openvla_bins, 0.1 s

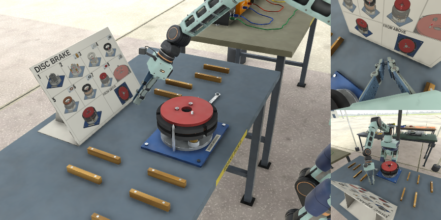R -103 -46 1380, -54 77 34, -22 -52 83, 12. Base. Camera 758, -3 -84 -53

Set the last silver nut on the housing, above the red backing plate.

129 127 127 128 128 128 16 128 128 128
